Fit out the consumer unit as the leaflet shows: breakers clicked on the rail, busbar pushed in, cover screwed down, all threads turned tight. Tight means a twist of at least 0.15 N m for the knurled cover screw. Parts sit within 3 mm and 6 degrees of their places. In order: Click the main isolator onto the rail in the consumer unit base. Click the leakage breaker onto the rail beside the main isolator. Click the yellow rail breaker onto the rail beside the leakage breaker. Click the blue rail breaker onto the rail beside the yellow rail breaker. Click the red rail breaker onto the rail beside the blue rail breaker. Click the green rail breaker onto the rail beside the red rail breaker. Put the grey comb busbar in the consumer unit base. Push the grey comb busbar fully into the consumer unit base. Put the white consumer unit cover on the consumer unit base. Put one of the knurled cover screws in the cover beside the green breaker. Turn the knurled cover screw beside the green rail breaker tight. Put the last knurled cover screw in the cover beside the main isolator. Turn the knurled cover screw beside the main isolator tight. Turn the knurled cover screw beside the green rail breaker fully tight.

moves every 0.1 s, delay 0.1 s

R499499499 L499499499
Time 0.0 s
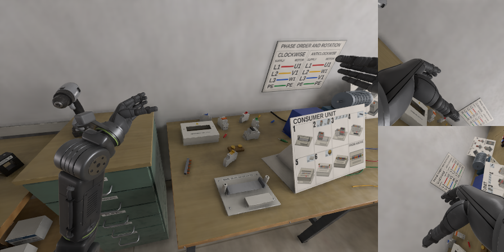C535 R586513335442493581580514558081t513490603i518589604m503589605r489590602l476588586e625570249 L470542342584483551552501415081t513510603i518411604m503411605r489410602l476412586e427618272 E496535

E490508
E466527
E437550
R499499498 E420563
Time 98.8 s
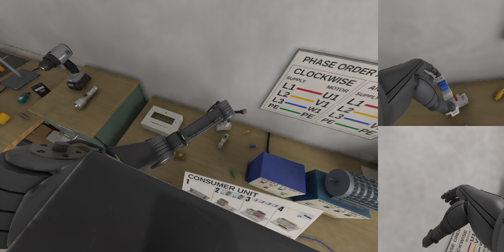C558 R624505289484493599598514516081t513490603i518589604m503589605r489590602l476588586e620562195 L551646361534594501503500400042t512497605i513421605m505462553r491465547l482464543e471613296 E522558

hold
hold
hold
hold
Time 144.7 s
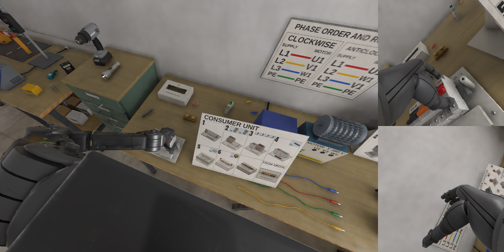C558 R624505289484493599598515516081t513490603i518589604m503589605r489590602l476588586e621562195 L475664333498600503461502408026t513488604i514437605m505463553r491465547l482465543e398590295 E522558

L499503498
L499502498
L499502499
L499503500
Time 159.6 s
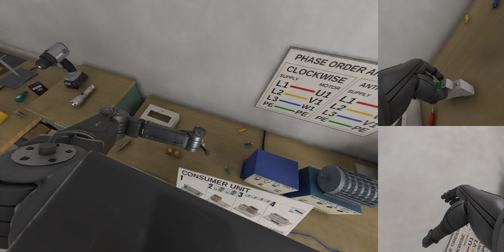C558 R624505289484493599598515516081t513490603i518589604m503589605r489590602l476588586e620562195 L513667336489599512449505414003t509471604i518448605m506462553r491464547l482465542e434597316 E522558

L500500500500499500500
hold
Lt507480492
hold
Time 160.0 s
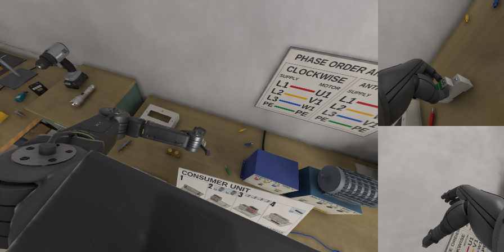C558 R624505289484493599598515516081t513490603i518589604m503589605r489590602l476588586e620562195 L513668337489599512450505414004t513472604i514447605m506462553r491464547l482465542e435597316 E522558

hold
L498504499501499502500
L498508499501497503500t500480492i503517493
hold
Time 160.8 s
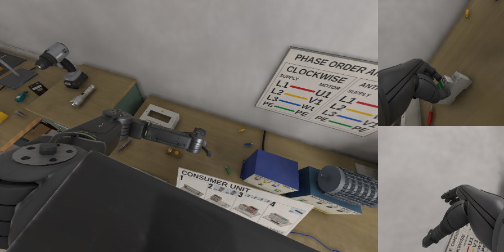C558 R624505289484493599598515516081t513490603i518589604m503589605r489590602l476588586e620562195 L513670337486598513452504412004t516472604i515447605m506462553r491464547l482465542e437599315 E522558

Lt500485495i501514495
Lt500495499i500505499
Lt500501500i500499500
Lt500501500i500499500
Lt500502500i500498500
Lt500502500i500498500
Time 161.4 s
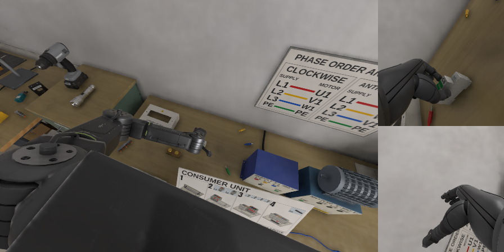C558 R624505289484493599598515516081t513490603i518589604m503589605r489590602l476588586e620562195 L513670337486598513452505412008t515474605i515445605m506462553r491464547l482465542e437599315 E522558

Lt499507500i500494500m500500501r500501501l500500501
Lt498511500i499491500m500501504r500500503
Lm500502506r500501504l501502504
Li498497500m500501506l501502505
Lm500500505r501502504
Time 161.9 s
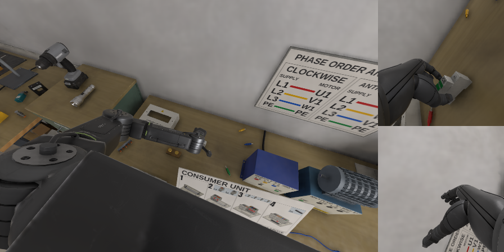C558 R624505289484493599598515516081t513490603i518589604m503589605r489590602l476588586e620562195 L513670337486598513452505412021t514483605i514436605m506463557r491464550l482465544e437599315 E522558

Lt499501500r500501504
Lm500500502r500501503l500500501
Ll500500501
Lr500500501l500500501
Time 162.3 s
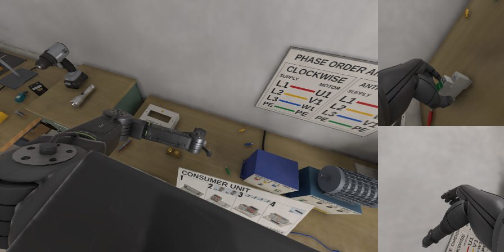C558 R624505289484493599598515516081t513490603i518589604m503589605r489590602l476588586e620562195 L513670337486598513452505412023t513485605i513436605m506464562r492466555l482467549e437599315 E522558

Ll500500501
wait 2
L499487500l501500501
L499476500500502500500t500502500i500498500
L499469500498510500500t500508500i500492500
L498470500496520500500t500511500i500488500e481474515
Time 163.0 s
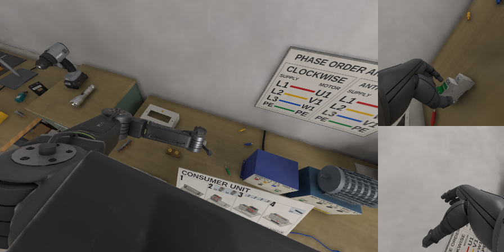C558 R624505289484493599598515516081t513490603i518589604m503589605r489590602l476588586e620562195 L513666337486598513451505413024t513486605i513435605m506464562r492466555l482467550e436598316 E522558

L498476500494530500500i500491500
L498483500493536500500
L498488500493540500500
L498491501493541500500
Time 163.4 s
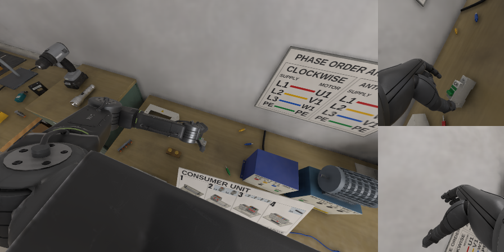C558 R624505289484493599598515516081t513490603i518589604m503589605r489590602l476588586e620562195 L513659337489599511427499432039t513496605i513425605m506464562r492466555l482467550e430590320 E522558

L499492501493542499500e493461518
L499492501493542499500
L499492500493542498500
L499492500493541498500
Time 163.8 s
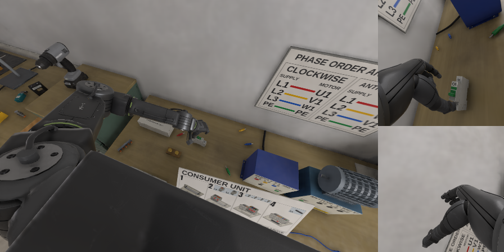C558 R624505289484493599598515516081t513490603i518589604m503589605r489590602l476588586e621562195 L513657336493599508404495472040t513497605i513425605m506464562r492466555l482467550e427579325 E522558

L498492503494537498500e532447524
L499492506497532498500e522469514
L499493508498530498500e506498502
L500494504497532497500
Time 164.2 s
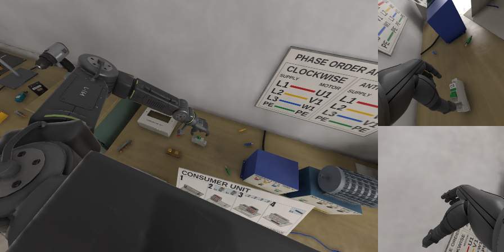C558 R624505289485493599598515516081t513490603i518589604m503589605r489590602l476588586e620562195 L512655337496600504401496512040t513497605i513425605m506464562r492466555l482467550e434564332 E522558

L499497501496534497500
L499505499496528496500
L500512499497520497500
L500512499
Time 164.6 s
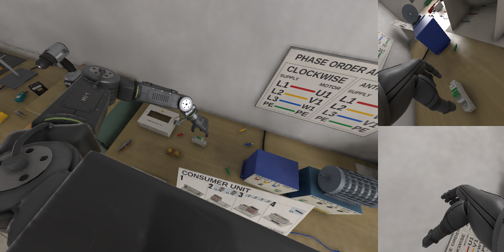C558 R624505289484493599598515516081t513490603i518589604m503589605r489590602l476588586e621562195 L513655338499600501410499543040t513497605i513425605m506464562r492466555l482467550e434570331 E522558

hold
hold
hold
hold
hold
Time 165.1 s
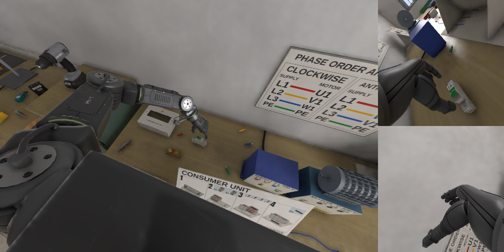C558 R624505289484493599598515516081t513490603i518589604m503589605r489590602l476588586e620562195 L513657337500600500413500549040t513497605i513425605m506464562r492466555l482467550e435574330 E522558

L500506498500497500500
L500512497500495500500
L500520496500494500500
L499523497500495500500t500498500i500502500
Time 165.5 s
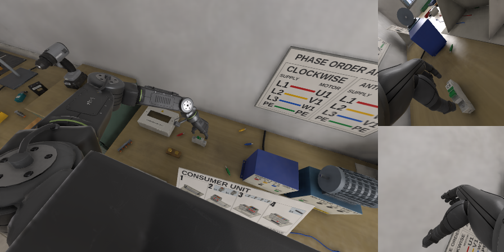C558 R624505289484493599598515516081t513490603i518589604m503589605r489590602l476588586e620562195 L513660337500600500411500547040t513497605i513425605m506464562r492466555l482467550e436575329 E522558

L499524497t500496500i500504500e508513496
L499522499i500504500
L499516499t500497500i500504500
Lt500497500i500504500
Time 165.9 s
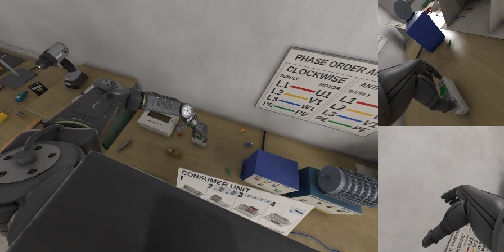C558 R624505289484493599598515516081t513490603i518589604m503589605r489590602l476588586e620562195 L513668336500600499410500544034t513493605i513429605m506464562r492466555l482467550e438580328 E522558

L499503499t500497500i500505500
Lt500497500i500505500
Lt500496500i500505500
Lt500496500i500505500
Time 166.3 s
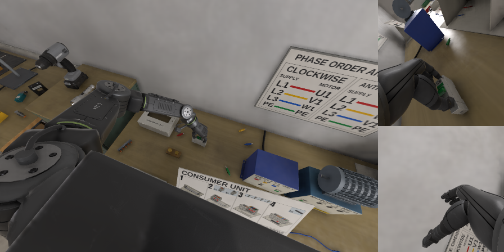C558 R624505289484493599598515516081t513490603i518589604m503589605r489590602l476588586e620562195 L513669336500600500410500543029t513491605i513434605m506464562r492466555l482467550e438581327 E522558

Lt500500499i500501500
Lt500492499i501509499r500500499l500500499
Lt501484498i502516497m500500497r500500497l500500498
Lt501478497i502521495
Ll501500498
Lt502477496i503522494m500500497r500500498l501500498
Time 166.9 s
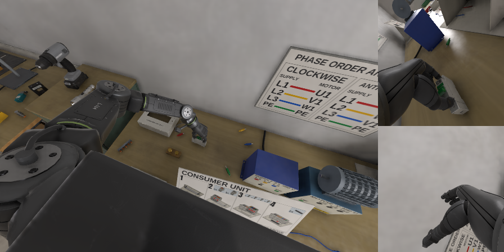C558 R624505289484493599598515516081t513490603i518589604m503589605r489590602l476588586e620562195 L513669336500600500410500543026t513489604i512437605m506464559r492466553l482467548e438581327 E522558

L499498499500499500500r500500498
L499488499m500500497r500500498l500500498
L497475499501497499500
L492459498504489498500m500500497r500500498l500500498
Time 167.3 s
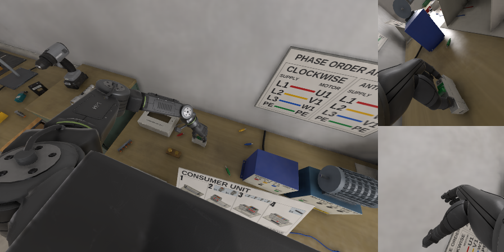C558 R624505289484493599598515516081t513490603i518589604m503589605r489590602l476588586e620562195 L513667336500600500410500543026t513489605i514437606m506464556r492466551l482467546e438580328 E522558

L486448495506481496500
L483443492507475493500e461445504
L483442488505474491500m500499499r500499498l500499499e453461493
L484441486504473490500e442486478
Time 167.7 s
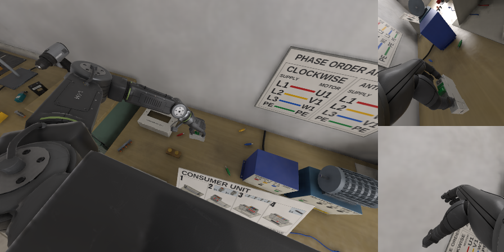C558 R624505289484493599598515517081t513490603i518589604m503589605r489590602l476588586e620562195 L509652336503600508403501524026t513489605i514437606m506463554r492467549l482467544e429567330 E522558

L483438487505471489500e437504466
L481435490506468489500
L479434493507467488500r500499499l500499499
L481440495507469488500
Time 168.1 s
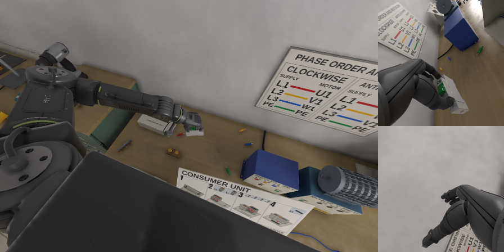C558 R624505289484493598598514517081t513490603i518589604m503589605r489590602l476588586e621562195 L505633332511598514401511494026t513489605i514437606m506463553r492466548l482466544e410564322 E522558

L484450496506474490500
L488465497504482493500
L493479499502489496500
L496491500501495498500
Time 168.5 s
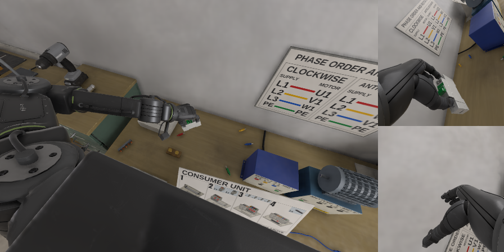C558 R624505289484493599598514517081t513490603i518589604m503589605r489590602l476588586e621562195 L500618331515596523407522470026t513489605i514437606m506463553r492465547l482465543e399564313 E522558

hold
Lt503477495i501522494m500500499r499499500
hold
hold
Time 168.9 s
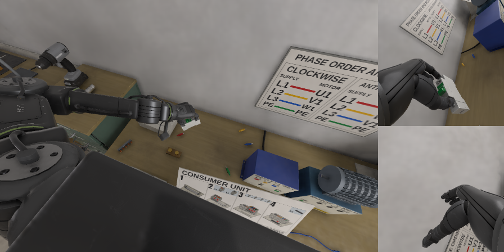C558 R624505289484493599598515516081t513490603i518589604m503589605r489590602l476588586e621562195 L500617331516596524409524467026t514488605i512437605m506463553r491464547l482465543e398564312 E522558

R499497499 L499497499
R499490499e500490500 L499490499e500490501
R499481499e500481500 L499481499e500481501
R499474498e500475500 L499474499e500474501
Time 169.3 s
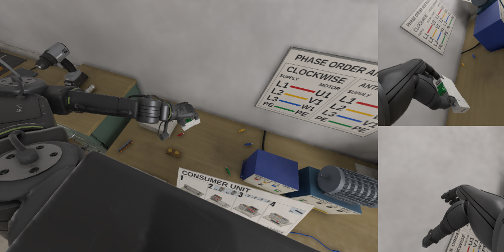C558 R624505289484493599598515516081t513490603i518589604m503589605r489590602l476588586e621562195 L500616331516596524409524467026t515488605i511437605m506463552r491464547l482465543e398564312 E522558

R499473498e500474500 L499473499t500478495e501473500
R499479498e500479500 L499479499e501478500
hold
hold
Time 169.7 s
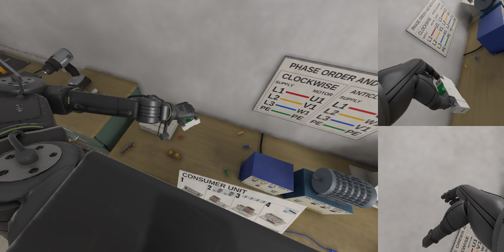C558 R624505289485493599598514516081t513490603i518589604m503589605r489590602l476588586e621563195 L500616331516596524409524467026t514489604i511437605m506463552r491464547l482465543e398564312 E522558

Lt499478495i504522494
hold
L499498499
hold
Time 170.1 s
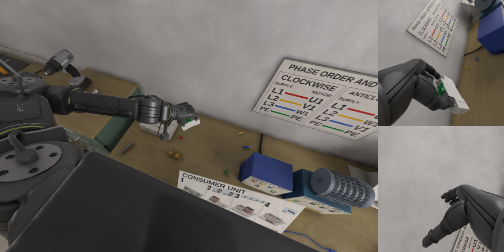C558 R624505289484493599598515516081t513490603i518589604m503589605r489590602l476588586e621562195 L500617331516596524409524467026t513489604i513437605m506463552r491464547l482465543e398563312 E522558

hold
B498500500
R499499499 B490501500
L499499498 B477502500
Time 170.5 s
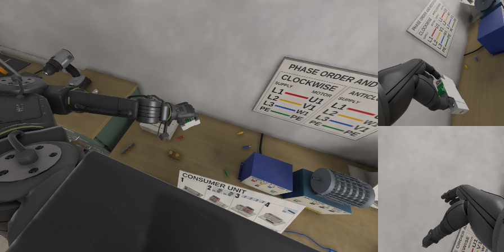C558 R624505289484493599598515516081t513490603i518589604m503589605r489590602l476588586e621562195 L500616331516596524409524467026t512488604i513437605m506463552r491464547l482465543e398563312 E522558

B464504500
B453505500
B444506499
B439506499
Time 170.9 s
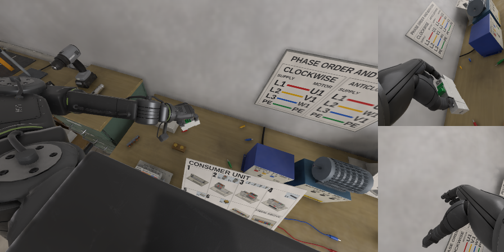C558 R624505288484493599598515516081t513490603i518589604m503589605r489590602l476588586e621563196 L499616330516596524409524467026t512488604i513437605m506463552r491464547l482465543e398563313 E522558

B437506500
B438506500
B442506500
B450505500
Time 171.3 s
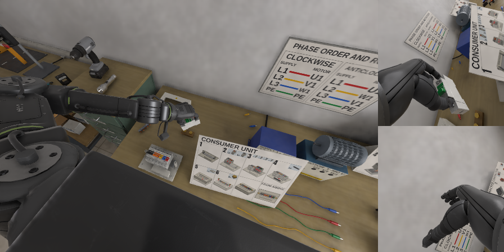C558 R624505289484493599598514516081t513490603i518589604m503589605r489590602l476588586e622562198 L500616331516596525409524467026t512488604i513437605m506463552r491464547l482465543e400563315 E522558

B460504500
Lt502477496 B471503499
B485501500
hold
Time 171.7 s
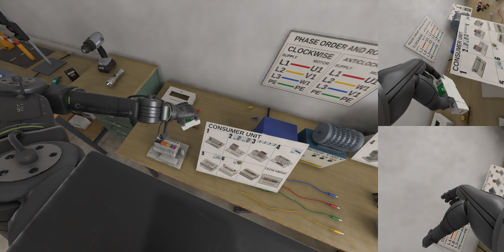C557 R624505289485492598598514516081t513490603i518589604m503589605r489590602l476588586e622562197 L500616332516595525409524467026t512489604i513437605m506463552r491464547l482465543e399563315 E522558

hold
hold
hold
hold
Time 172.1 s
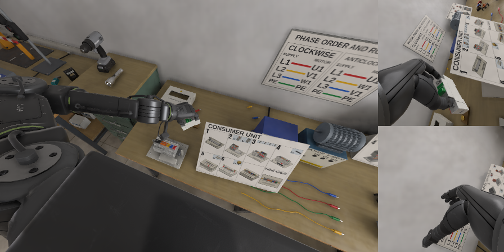C558 R624505289484493599598515516081t513490603i518589604m503589605r489590602l476588586e620562194 L500617331516596524408523467026t512489605i513437605m506463552r491464547l482465543e397563311 E522558

hold
R498499498
hold
hold
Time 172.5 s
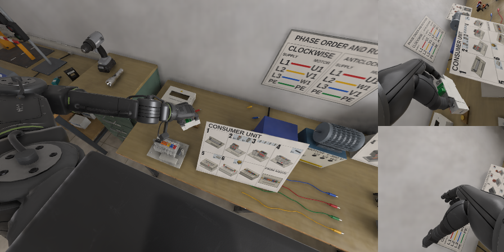C558 R624505289484493599598514516081t513490603i518589604m503589605r489590602l476588586e621562195 L500616331516596525409524467026t512489605i513437605m506463552r491464547l482465543e398563313 E522558

hold
hold
L498500498500499500500t503477495
L495509497498494500500
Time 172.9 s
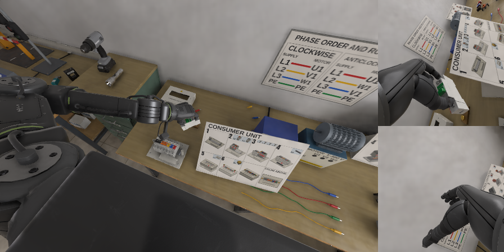C558 R624505289484493599598515516081t513490603i518589604m503589605r489590602l476588586e621562195 L500616331516596524409524467026t512489605i513437605m506463552r491464547l482465543e398563312 E522558

L492520496495488500500
L487534494491479500500
L483545493489472500500
L479553492487467501500
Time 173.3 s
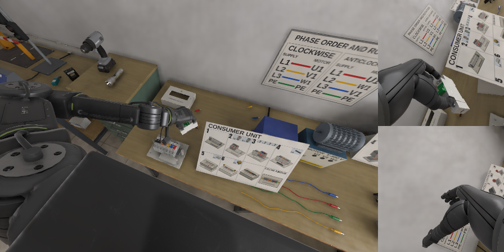C558 R624505289484493599598515516081t513490603i518589604m503589605r489590602l476588586e621562195 L497623330512597520414521453026t514488604i513437605m506463552r491464547l482465543e398566311 E522558

L478557491487464501500
L477558490487463502500e513533496
L478558490488464503500e515533496
L481555492490469504500e516530497
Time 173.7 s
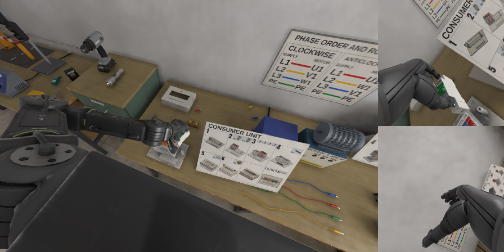C558 R624505289484493599598515516081t513490603i518589604m503589605r489590602l476588586e621562195 L489644327504600508442509419026t514488604i513437605m506463552r491464547l482465543e402578309 E522558

L485550494493476503500
L490546496496485502500
L494542497498492501500
L497538498499496501500
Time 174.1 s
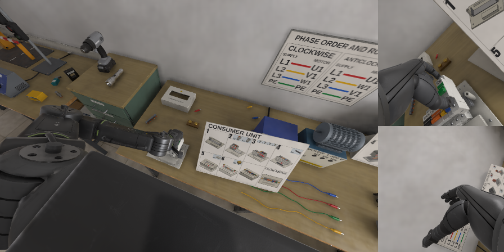C558 R624505289484493599598515516081t513490603i518589604m503589605r489590602l476588586e621562195 L486658325501600502459503409026t514488604i513437605m506463552r491464547l482465543e405585308 E522558

L499533498
L499522498
hold
L499504499
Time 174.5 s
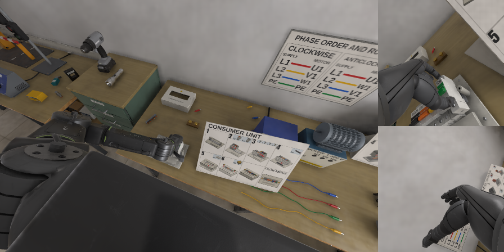C558 R624505289484493599598515516081t513490603i518589604m503589605r489590602l476588586e621562195 L485668325500600502462502408026t514488604i513437605m506463552r491464547l482465543e408590306 E522558

hold
hold
hold
L497500501500501501500
L496502502501501502500t500478496
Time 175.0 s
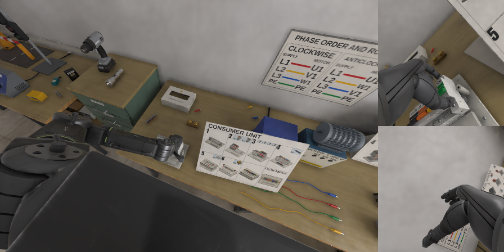C558 R624505289484493599598515516081t513490603i518589604m503589605r489590602l476588586e621562195 L485668325500600502462502408026t514488604i513437605m506463552r491464547l482465543e408591306 E522558

L495506502501501503500
L496510502501501502500
L498513501
L499514500e506505501
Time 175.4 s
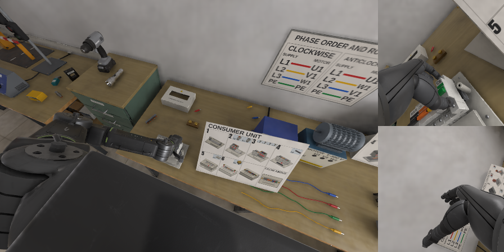C558 R624505289484493599598515516081t513490603i518589604m503589605r489590602l476588586e621562195 L484671326498600503460501408026t513489605i513437605m506463552r491464547l482465543e409591306 E522558

L499512500
L499509500
L499505499
L499503498
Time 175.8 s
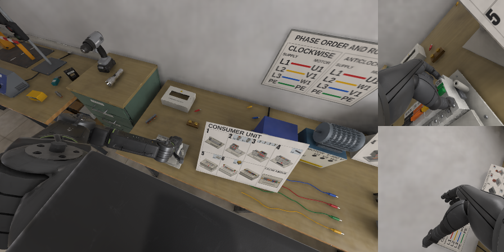C558 R624505289484493599598515516081t513490603i518589604m503589605r489590602l476588586e621562195 L484674326497600503460501408026t513489605i513437605m506463552r491464547l482465543e410593306 E522558

L499502498t502477495
L499503499
L499503500
L499504500
